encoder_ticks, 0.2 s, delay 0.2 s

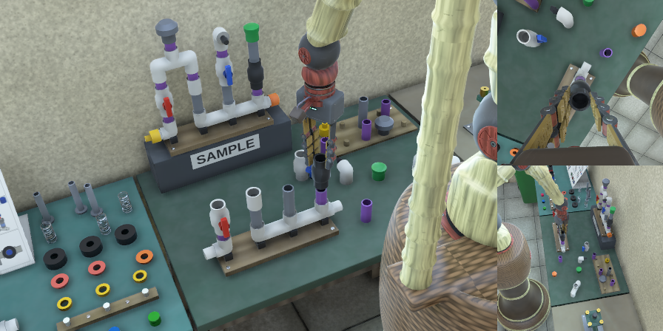R joints -17 7 46 105 1 23 74, 438 130 222, -1 0 -100, -84 -54 1, 32. Torso joints 409. Base. Camera -493 565 1087, 73 -21 -65, -34 -94 -9
1849,2129,2569,3237,2057,2310,2891,32,409,0,0,2048

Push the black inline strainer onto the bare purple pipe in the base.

1850,2130,2571,3237,2062,2307,2885,1,410,0,0,2048
